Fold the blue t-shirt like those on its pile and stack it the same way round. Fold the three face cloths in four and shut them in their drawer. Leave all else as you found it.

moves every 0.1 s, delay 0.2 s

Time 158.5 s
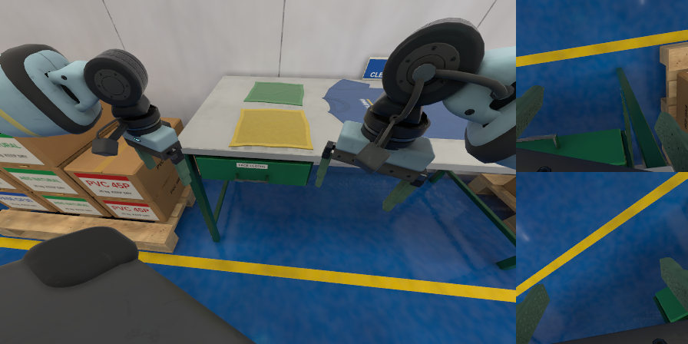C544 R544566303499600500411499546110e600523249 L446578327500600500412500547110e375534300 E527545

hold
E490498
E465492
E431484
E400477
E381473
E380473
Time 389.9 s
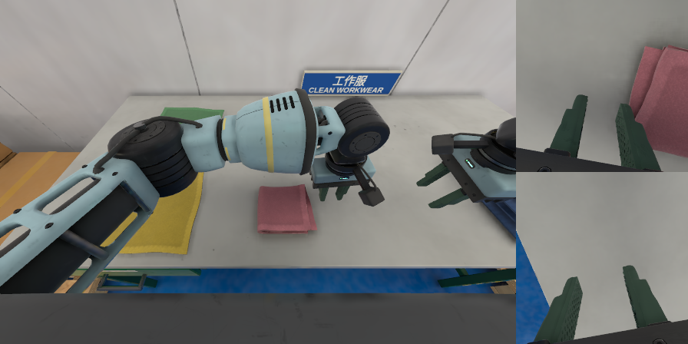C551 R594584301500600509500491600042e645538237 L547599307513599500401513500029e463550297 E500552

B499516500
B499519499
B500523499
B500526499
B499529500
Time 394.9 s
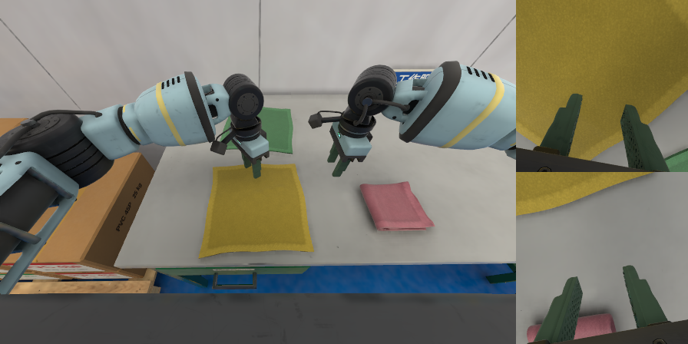C551 R552596330500600498500502600042e615540283 L496601331506600492448510585040e424550300 E500552

R478506515499499500500 L473501512501515501500
R478506515499500500503 L473501513501515500500
R478506516499500500500 L474502513500515500503
R479506516499500500500 L474502513500515501500
R480506514499500500500 L475501512501514501500
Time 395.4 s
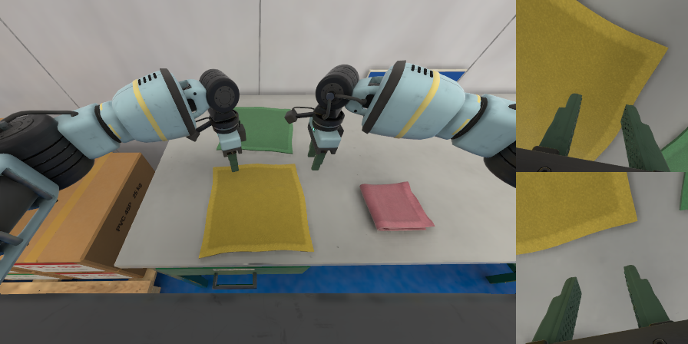C551 R540599338500600495499505600045e602542291 L481602338503600492474509596043e417549298 E500552

R482505512499500500500 L478501511501513500500e490495497
R486504510 L482501509501510500500
R490503507499500501500 L487501506500507501500
R494502504 L494501503500504501500
R498500502500500500500
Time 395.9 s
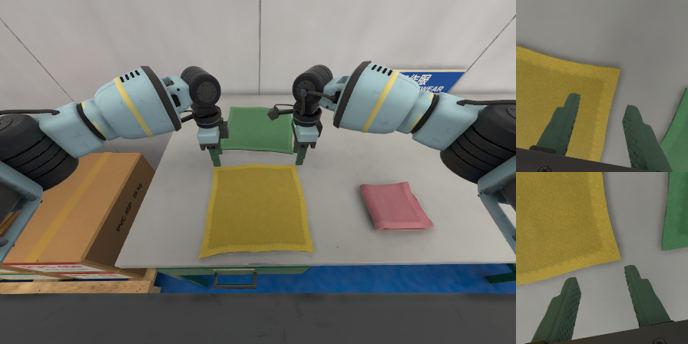C551 R531602345501600493499507600045e590544297 L469603344501600492497508600043e411548297 E500552

L500500500
hold
hold
R500503500 L500502499
R500505501500500500497 L500505499500500500497
R499509502 L500509499
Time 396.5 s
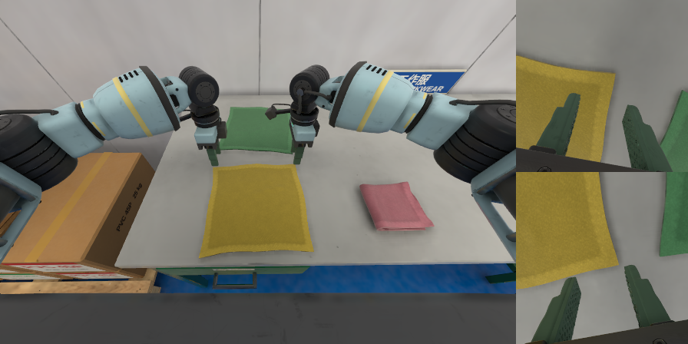C551 R530602346500600492499508600045e587544297 L468603344500600492499508600043e411548297 E500552

R499510502 L499511498
R499512502 L499512498499500500500
R500513502500500500496 L500513498
R500515501499500500500 L501514499
R500514500 L500514499500500500497
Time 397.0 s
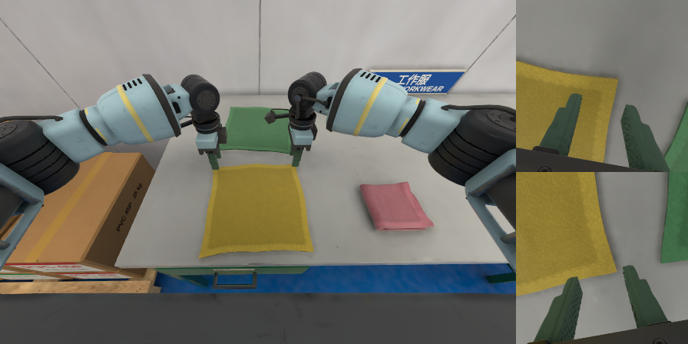C551 R530607346500600492499508600042e586547298 L468608343500600492499508600040e411551296 E500552

R499513500 L500513500
R499511500 L500512500
R500509500 L500509500
R500507500 L500507500
R500504500
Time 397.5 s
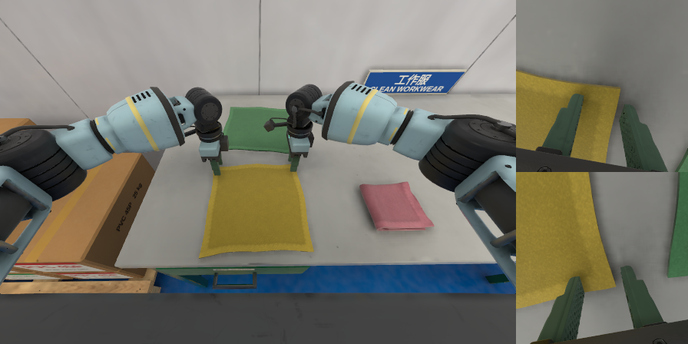C551 R529614347500600491499509600038e585551298 L468615343500600491499509600037e411555296 E500552

hold
hold
R500503499499500500497 L500502499499500500497
R500502499499500500493 L500502498499500500493
R500502498498500500500 L500502498498500500500
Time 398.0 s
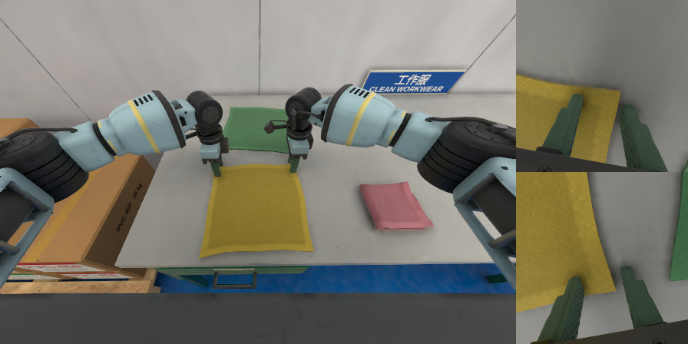C551 R529615347500600492499508600037e585551298 L468617343500600492499508600037e411555296 E500552

R500502497498500500495 L500501497498500500495
L500501497498500500500
R500502496498499500496 L500501497498500500497
R500502496497499500500 L500502498498500500500
R500502497497500500496 L500501498498500500496
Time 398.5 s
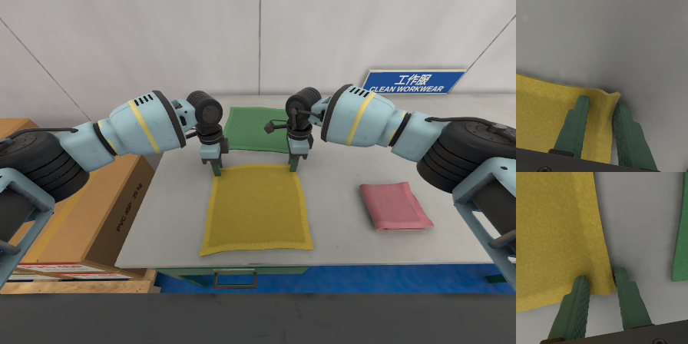C551 R529615346500599490499510599023e585551298 L468616342500599489499511599023e411555296 E500552

R500502497497500499500 L500502497497500500500
R501502497497500499496 L500501498497500500496
R501502496496500500500 L500502497497500500500
R500502497496500500496 L500501497497500499496
R500502497495500500500 L500501497495500500500
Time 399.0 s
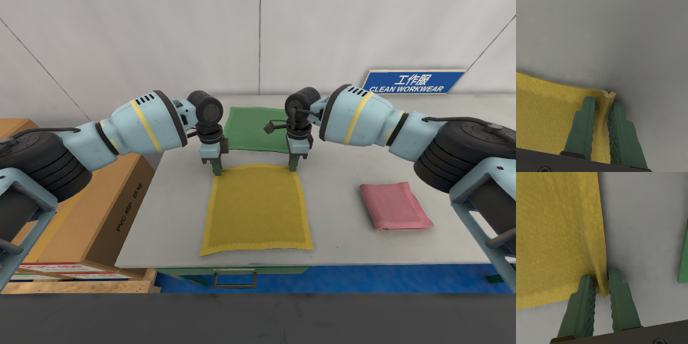C551 R529615345500599485499515599015e583552298 L468616341500599485499515599015e412556296 E500552

R500502497495500500497 L500501498495500500497
R500502497494500500500 L500502498494500500500
R500502497494500499500 L500501498494500500500
R500502497496500499500 L500502498496500500500
hold
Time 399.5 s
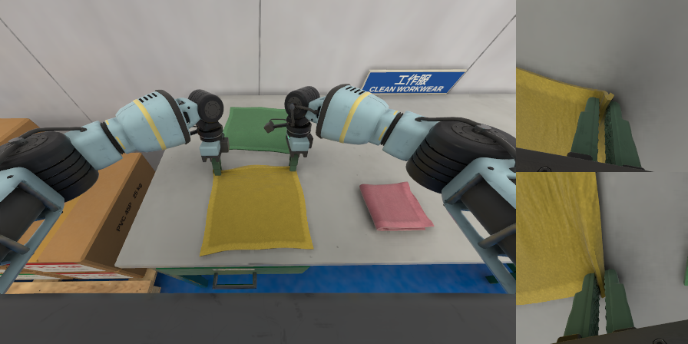C551 R529615344500597477499523597008e581552298 L468616340500597477499523597008e415556297 E500552

hold
R500503498499500500495 L500502498499500500495
hold
hold
hold
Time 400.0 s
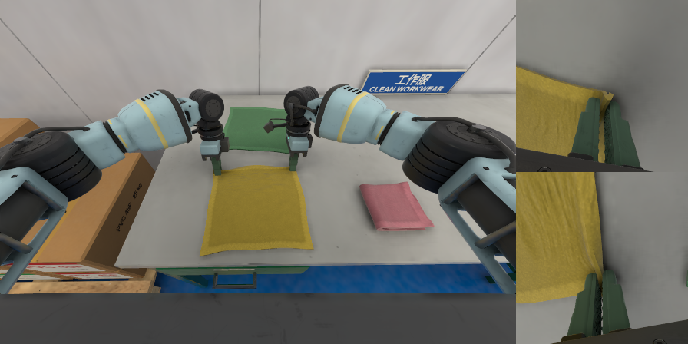C551 R529615344500597475499525597004e579552299 L468616340500597474499526597004e416556297 E500552

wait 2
R500497498500500500500 L500497499501500500500
R500492497501500500500 L500491498502500500500e494492500
R501484497503500500500 L499484498504500500500
R501480496504500500500 L500480496504500500500
R501478494505500500500 L500478494504500500500
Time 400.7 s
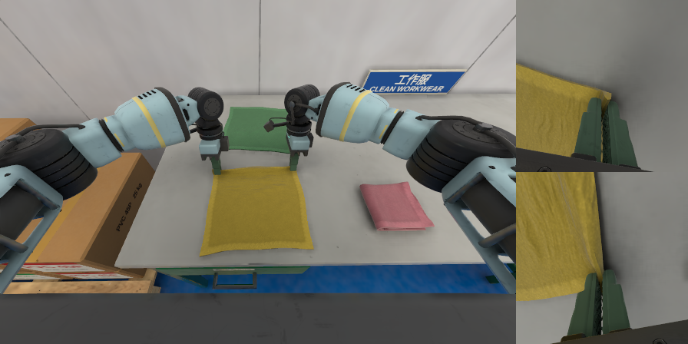C551 R529612343500597477499523597004e582551298 L468613339500597477499523597004e414554297 E500552

R500478492505500500500 L500478492505500500500
R500479491505500500500e516485496 L500479490505500500500
R500480490504500500500 L500480489505500500500
R501481487504500500500 L500481487504500500500
R501481485504500500500 L500481485504500500500
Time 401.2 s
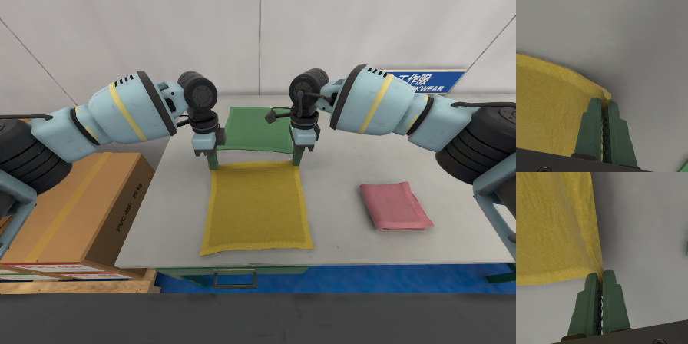C551 R530600338500599486499514599004e590543297 L468601334500599486499514599004e407549295 E500552

R501482482504500500500 L500483483504500500500
R500484480503500500500 L500485481504500500500e488490495
R500487479503500500500 L500487479503500501500
R500490478503500500500 L500490478503500501500
R501494478504500500500 L500494478503500500500
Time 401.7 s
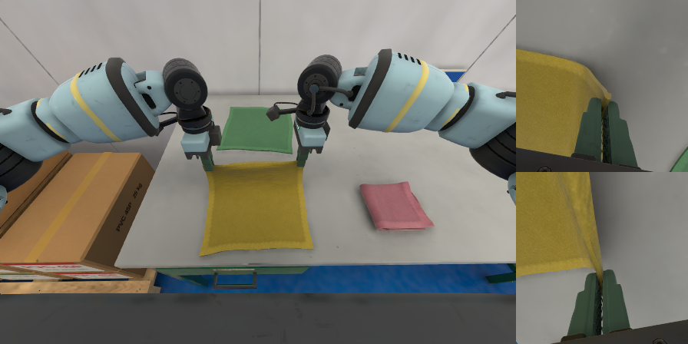C551 R530592330500600492499508600004e596540294 L468593326500600493499507600004e401545293 E500552

R501496477504500500500 L500496477503500500500
R501497476503500500500 L500497477504500500500
R501497476503500500500 L500497476504500500500
R500498476503500500500 L500498476503500500500
R500499476504500500500 L500499476503500500500
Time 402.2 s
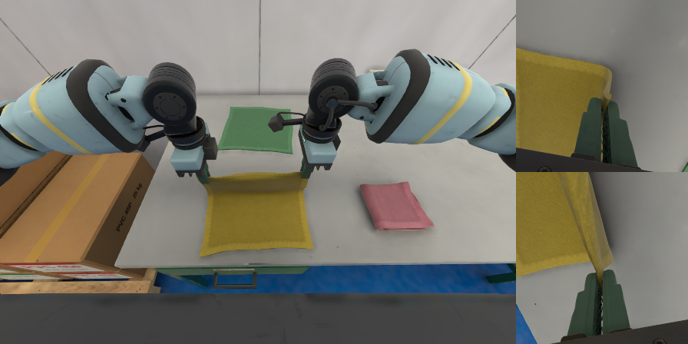C551 R530589317500600499499501600004e603538291 L469590314500600500499500600004e396543290 E500552

R500501476504500500500e507496496 L500501476504500500500
R501503476504500500500 L500504477504500500500e496498497
R501507476503500500500 L500507477503500501500
R501510477503500500500 L501510477503500500500
R501513479504500500500 L501514479504500500500
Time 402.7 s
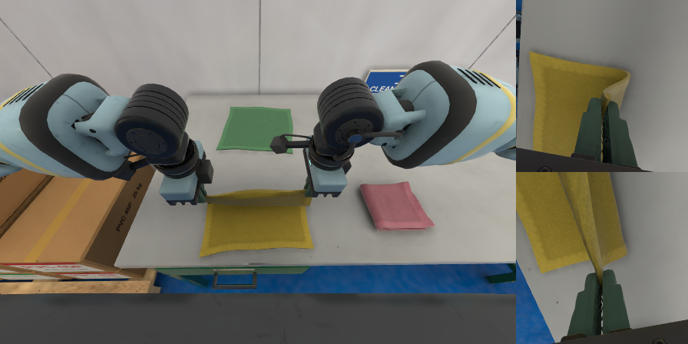C551 R530589304500600507499493600004e607536289 L469590301500600507499493600004e393543288 E500552

R500514481504500500500 L500515481504500500500
R500516483504500500500 L500516484504500500500
R500517486504500500500 L500517486504500500500
R501519488504500500500 L500519488503500500500
R501520489503500500500 L500520489503500500500
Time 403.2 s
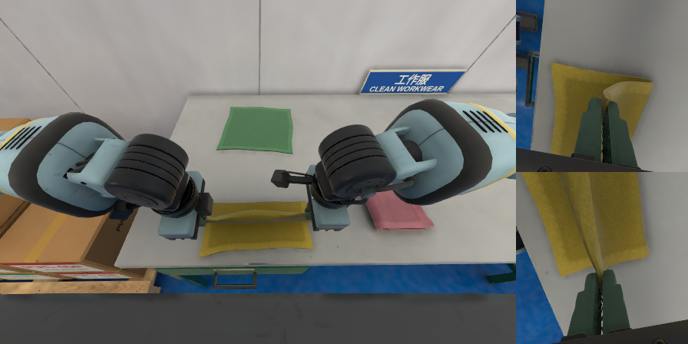C551 R530597293500599513499487599004e608540288 L469598290500599514499486599004e392547288 E500552

R500521491503500500500 L500521492504500500500
R500520493503499500500e498509501 L500520494504500501500
R500517495503500500500 L500517496
R500512497 L500513497502500500500
R500507499501500500500 L500507498
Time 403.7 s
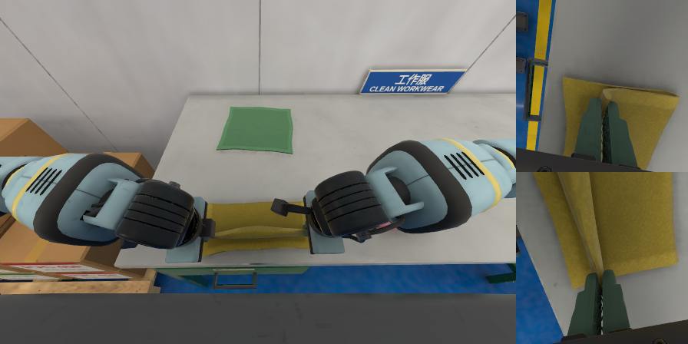C551 R530607288500598519499481598004e608546288 L469608285499598520499480598004e393554287 E500552

hold
L500500500
R501500500501500500500
hold
hold
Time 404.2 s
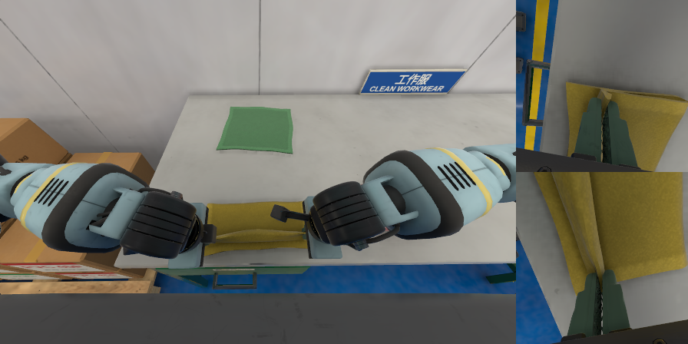C551 R530610288500598520499480598004e607548288 L469611285500598521499479598004e393556287 E500552

R500499501498500500510 L500500501499500500510e499495500
R500499502497500500519 L500499502497500500519
R500500502496500500500 L500499502496500500500
R500500501496500500511 L500500501496500500511
R500499501496500500500 L500499501496500500500
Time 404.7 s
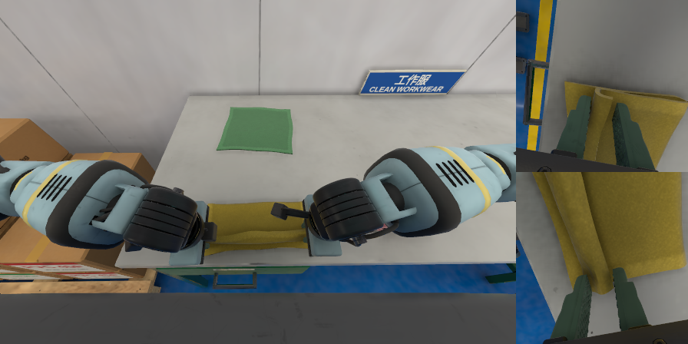C551 R531610289500598518499482598023e608548288 L469611285500598518499482598023e393556287 E500552

R500499502497500500500 L500499501497500500500
R500499501498500500500 L500499501498500500500
hold
R500500500 L500500500
hold
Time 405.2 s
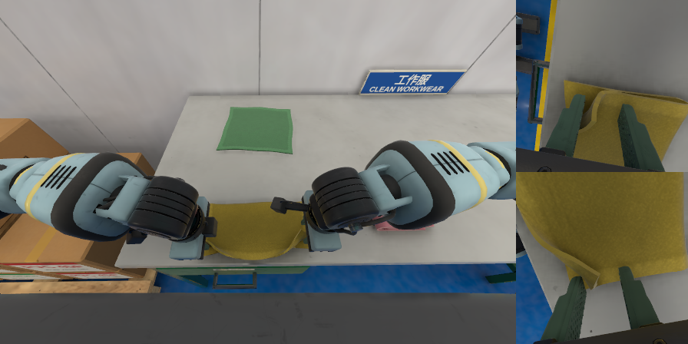C551 R531610289500599512499488599034e608548288 L469611286500599512499488599034e392555287 E500552

hold
R500494499499500500500 L500493498499499500500
R500486497497500500503 L500486497497499500503
R501481496496500500500 L499481496496498500500
R502480496495500500500 L499480497495497500500
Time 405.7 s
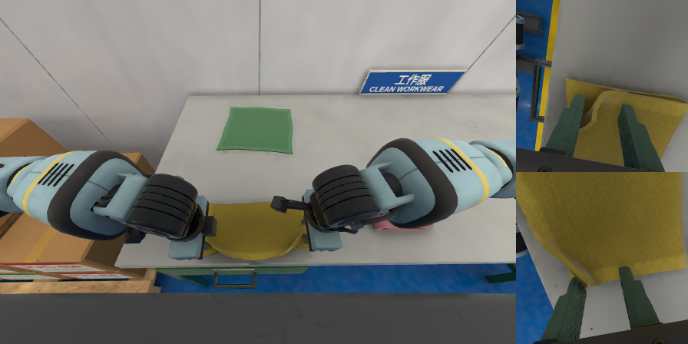C551 R531608289500599511499489599035e608547288 L469609285500599511498489599034e392555287 E500552

R503482497 L499487498496492499500
R504486499 L500495499497488498500
R505488500 L500499499498486498500
R506489501 L500499500498485499500
R509490501 L500499500498484499500
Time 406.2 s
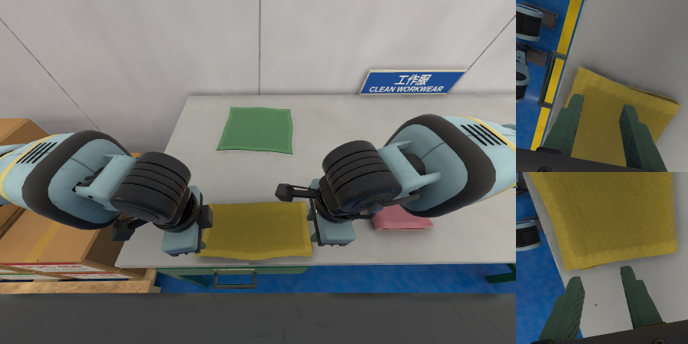C551 R532599287499600506499494600037e610542287 L469602284501600504484496599037e392551287 E500552

R510490501 L500499500499484499500
R511490501 L500499500499485498500
R513491502 L500499500499485498503
R515492502500500499500 L500499501498485499500
R516492502 L500499501498485499500e498498499
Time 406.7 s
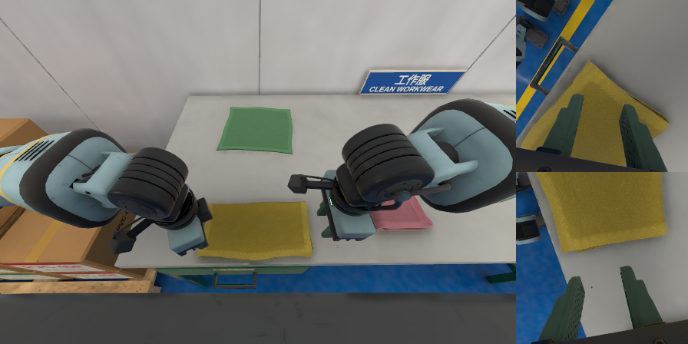C551 R538593288499600506499494600037e616539282 L469602284503600502454500589040e390552286 E500552

R517492503501500500500 L500500501499484498500
R518493503501500500503 L500500502499484498500
R520494503 L500499502498485499500
R522494504e519495480 L500499502498485499500
R523494505 L501500503499485498500
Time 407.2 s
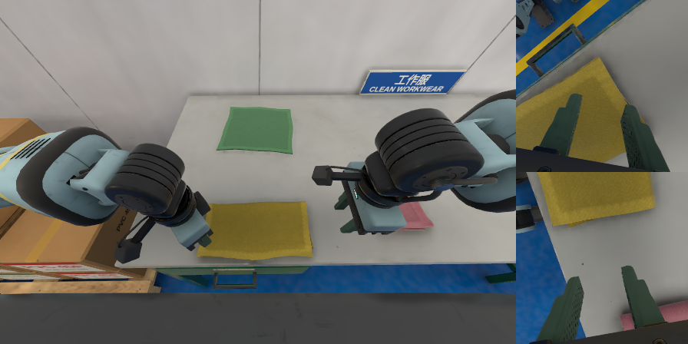C551 R548589290500600507499493600040e625537274 L469601285505600500430504571040e389553285 E500552

R524495505 L501500503499485498500
R526496506 L500500503498485498500
R528496507 L500500504498485499503
R529496507501500500500 L500499505499485499500
R530496507 L501499505499485498500
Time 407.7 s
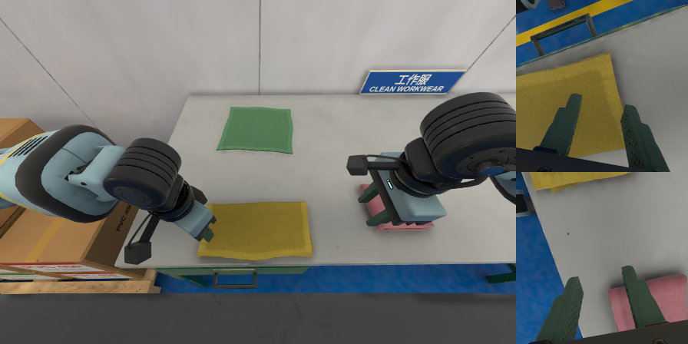C551 R560586292500600507499493600040e633536264 L469601286508600499414508551040e388553284 E500552

R531497508 L500500506499484498500
R532498509 L500500507498484499500e498498499
R534498511 L500500507498485499500
R536498511501500500503 L501500507499485498500
R534499511 L501500507499486498500
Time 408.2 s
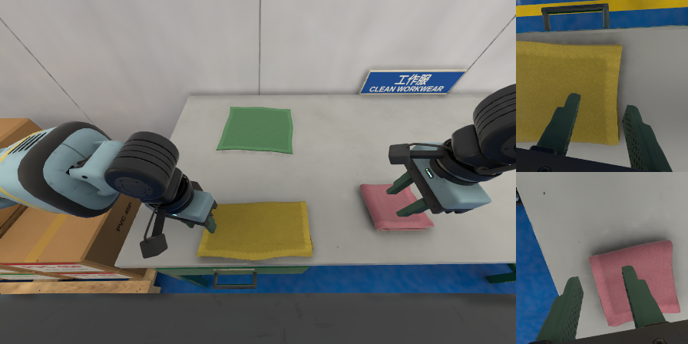C551 R577584297500600508499492600040e641538250 L469601290511599499403511524043e387554283 E500552

R531499510 L500500507499488499500
R525500509 L500500506499490499500
R519500507 L500500505499493499500
R510500504 L500500503499496500500
R504500501 L500500501500499500500
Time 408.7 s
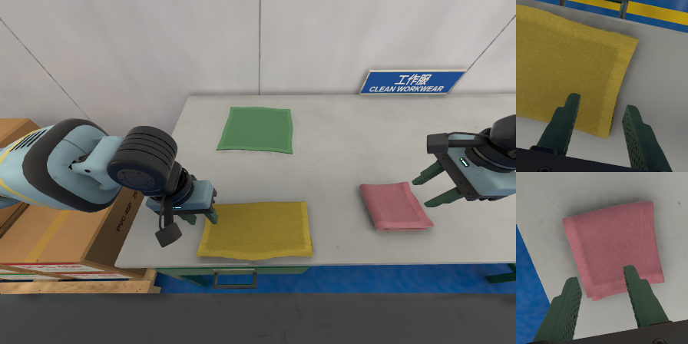C551 R593584302499600509499491600043e644539239 L469601293513599500401513501043e386554282 E500552

hold
hold
L500503500
L501506500
L501509500
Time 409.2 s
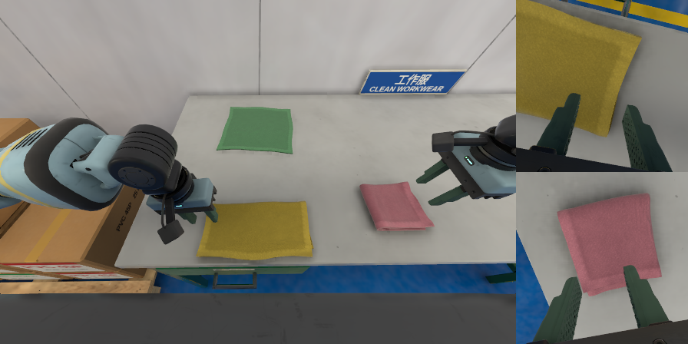C551 R595584302500600509499491600043e645539238 L469601294514599500401514499043e386554282 E500552

L501511499
L501514499
L501515500
L501516500500500499500
L501515500
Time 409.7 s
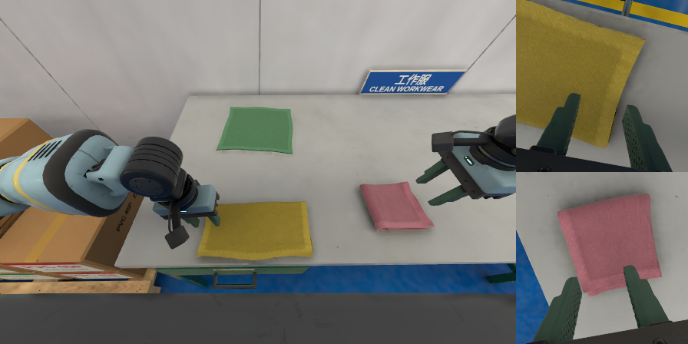C551 R595584302500600509499491600043e645539238 L470607293514599500401514499043e386557282 E500552

L500514500
L500513500
L500511500
L500507500e500500500
L500503500
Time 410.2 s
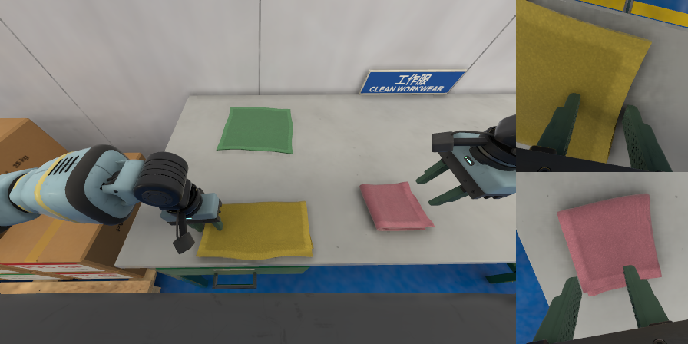C551 R595584302500600509499491600043e645539238 L470615293514599500401514499043e386562280 E500552

L500502500500500500497
hold
hold
hold
hold
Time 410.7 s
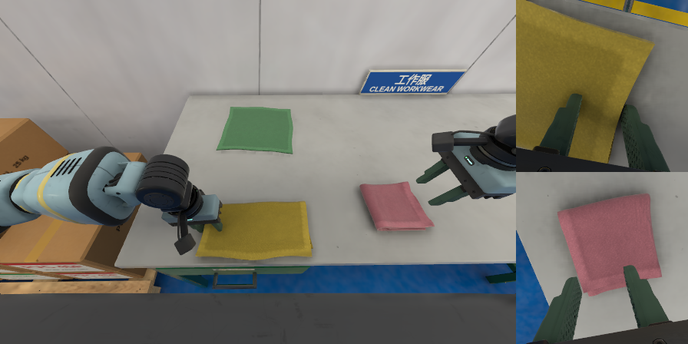C551 R595584302500600509499491600043e645539238 L470616293514599500401514499040e386562280 E500552

L501502500500500499497
L502502501500500498494
hold
L502501500500500498496
L503501500
L503501500500500497497
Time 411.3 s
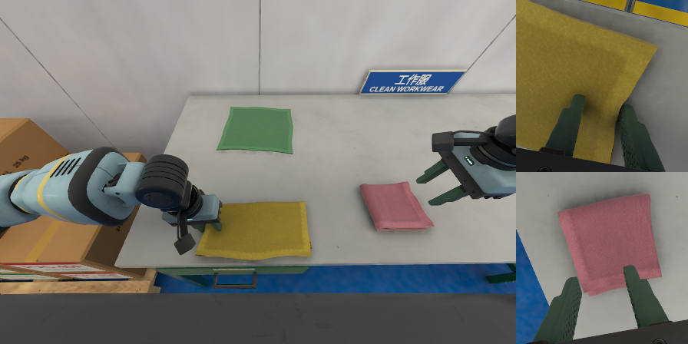C551 R595584302500600509499491600043e645539238 L470616293516599500401516499030e386562280 E500552

L503501500500500497500
L502501500500500497495
L503501500500500497500
R500500500 L502501500500500497497
L503501500500500496500
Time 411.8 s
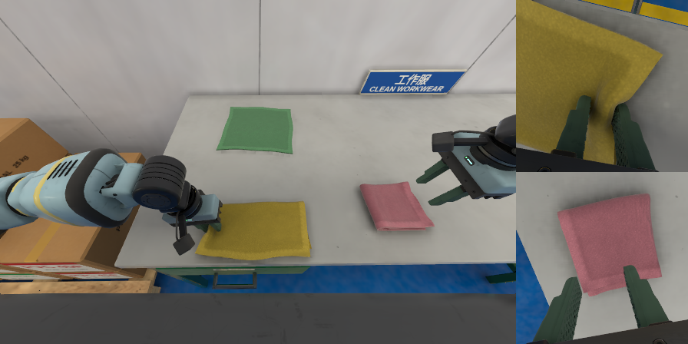C551 R595584302500600509499491600043e645539238 L471616293520598500402520499023e385562279 E500552

L502501500500500495496
L503501500500500495500
L502501501500500495496
L503501501500500494500
L502501501500500494496
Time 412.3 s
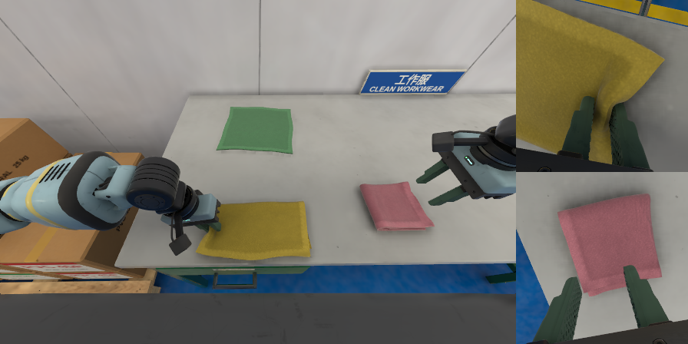C551 R595584302500600509499491600043e645539238 L472615293527596500404527499014e382563277 E500552

L503502500500500495500
L503502500500500498494
L503502500500500499494
hold
hold
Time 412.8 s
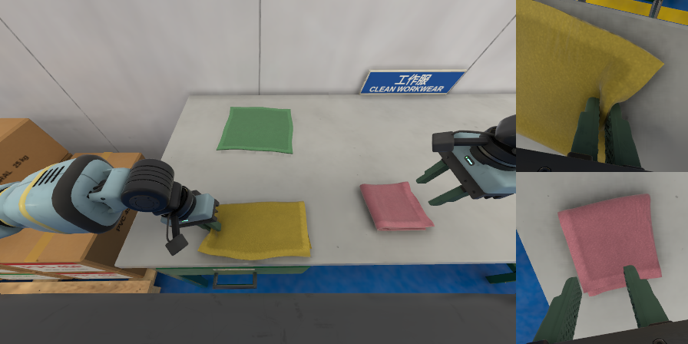C551 R595584302500600509499491600043e645539238 L473616293534594500406534499008e380564274 E500552

hold
hold
L500497500500500501500
L501492500500500503500
L502487500500500504500
L504483500500500504500
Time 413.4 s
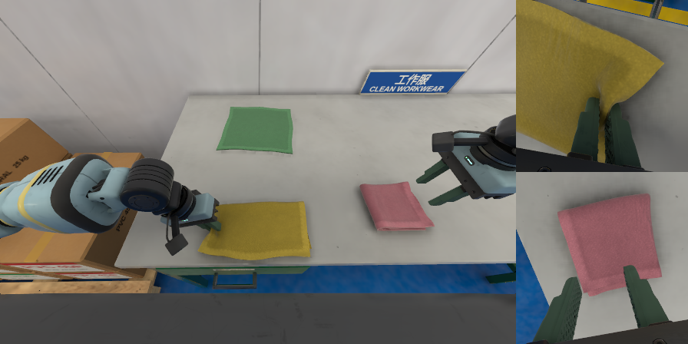C551 R595584302500600509499491600043e645539238 L473615293533594500406533499008e380564274 E500552

L505481500500500505500
L507480500500500506500
L508481500500500506500
L509482500500500507500e519485519
L511483500500501507500
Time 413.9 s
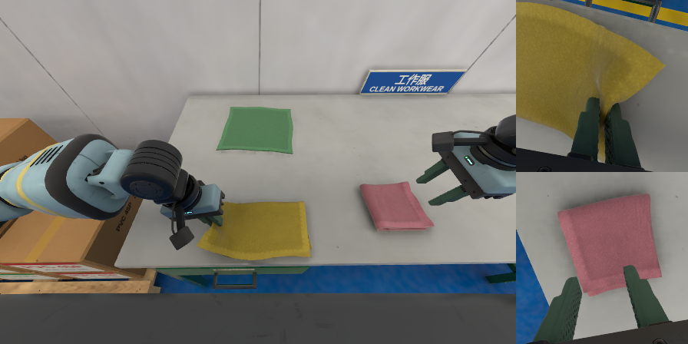C551 R595584302500600509499491600043e645539238 L476605293525597501403525499008e386560281 E500552

L513484500500501507500
L515485501500500507500
L516485501500500507500
L518487500500500507500
L519490500500500507500
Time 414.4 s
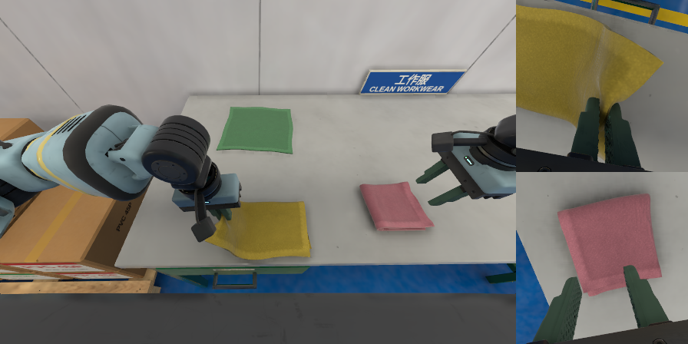C551 R595584302500600509499491600043e645539238 L483596294512599500401512499007e398553291 E500552

L519493500500500507500
L519495500500500507500
L520496500500500506500
L521497500500500506500
L521497501500500506500e530484507
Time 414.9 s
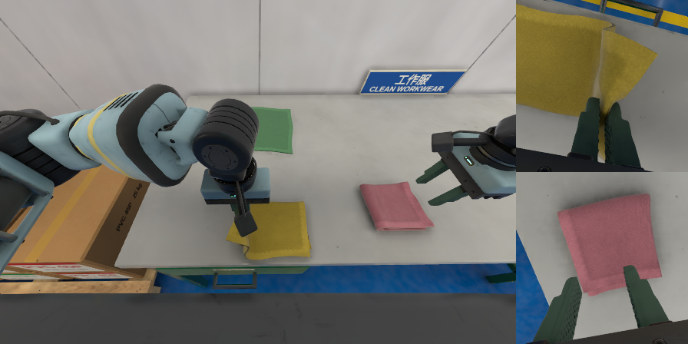C551 R595584302500600509499491600043e645539238 L494592293499600500400499499007e416547298 E500552

Re500497500 L522498501500500506500e531477505
L521499500500500507500e533483503
L521501500500500507500e534490502
L520505500500500508500e535489500
L520506500500500509500e535486498
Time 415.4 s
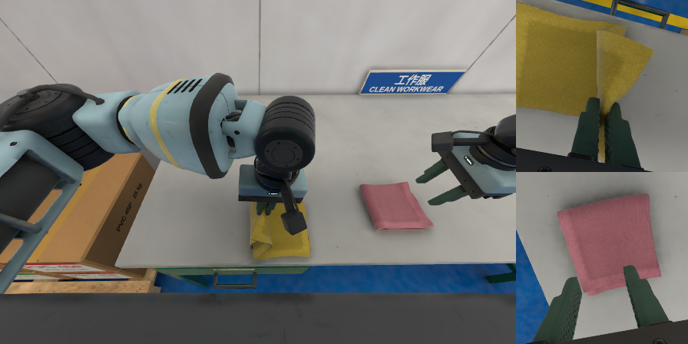C551 R595584303500600509499491600043e645538238 L505591294487599500401487499007e433540302 E500552

L520508500500500509500e537489496
L518512500500500508500
L515512501500500507500
L513514501500500505500
L512516500
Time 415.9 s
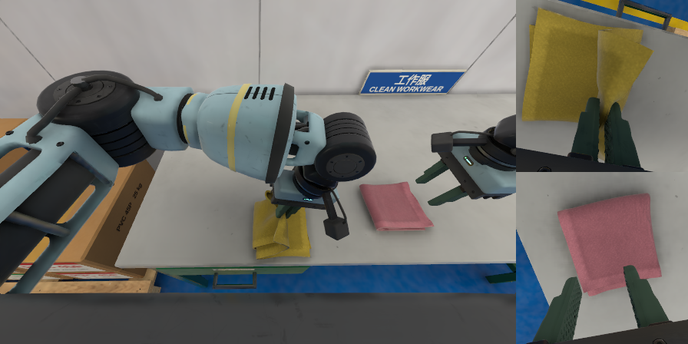C551 R595584302500600509499491600043e645538238 L515595294472596500404472499007e452535300 E500552

L511518500
L509519500500500500500
L507519500
L505516500
L503512500
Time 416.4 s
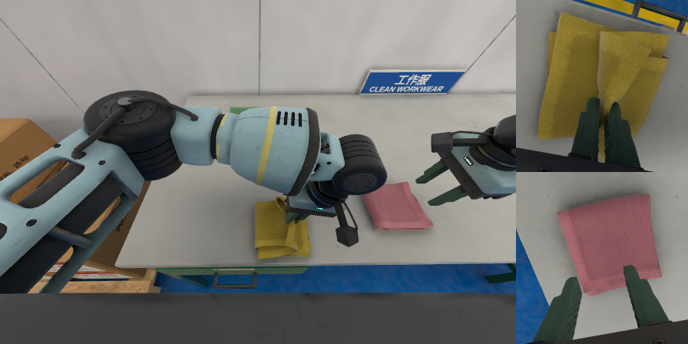C551 R595584302500600509499491600043e645538238 L521605294469595500405469499007e461541298 E500552

L501507500
L500502500
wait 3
L501500500500500499503
L502500500500500498514
L502501500500500497500
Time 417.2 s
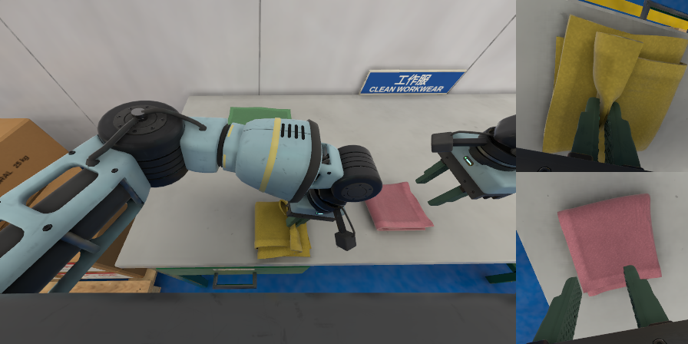C551 R595584302500600509499491600043e645538238 L522609294469595500405469499007e463544298 E500552

L502501500500500497511
L502501500500500497500
L502501500500500497500
hold
L501500500
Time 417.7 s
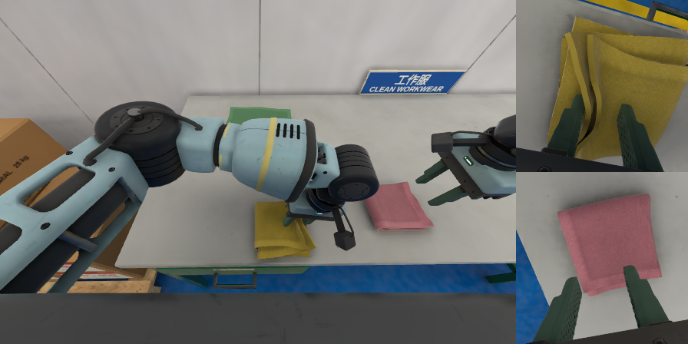C551 R595584302500600509499491600043e645538238 L523609294475597500403475499032e461545298 E500552

hold
hold
hold
R500500502 L505496500500500498500
R500499503 L511491500500500495500
